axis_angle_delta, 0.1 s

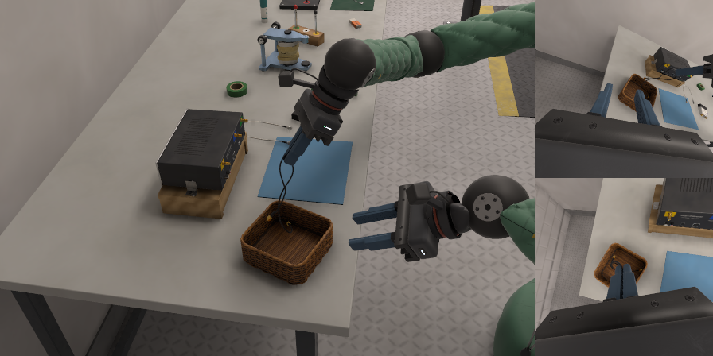R 878 276 1066, 51 20 -84, 31 -95 -5, 2. L 747 473 1075, 87 -18 -47, -10 -98 19, 40. Camera 767 1096 1710, 15 -75 -64, -99 -14 -7

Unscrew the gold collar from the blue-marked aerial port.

right position: -1.2 1.4 -3.5; rotation: 0.21 0.62 -0.76 4.3; gripper: 0.0
left position: 0.0 0.0 0.0; rotation: 0.01 -1.00 -0.01 0.1
